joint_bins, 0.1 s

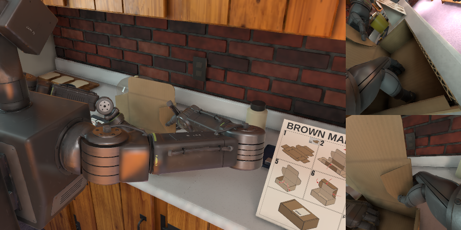R joints 81 53 -97 104 55 -20 93, 577 -100 1031, 6 76 -64, 100 -7 0, 4, tips 13 34 103, 18 50 104, 3 51 104, -11 50 102, -24 50 92. L joints 81 33 -105 88 104 -36 -34, 517 38 915, 1 -1 -100, -19 98 -1, 60, tips 13 -3 105, 18 -75 105, 3 -76 105, -10 -76 102, -23 -77 91. Torso joints 780. Base. Camera -331 -542 1589, 81 38 -46, 42 -91 0

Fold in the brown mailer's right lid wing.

128 128 128 129 128 127 128 0 128 126 129 128 131 129 128 129 129 128 129 129 128 128 128 128 128 128 128 128 128 128 141 128 128 128 128 128 128 128 128 128 128 128 128 128 128 128 128 128 128 128
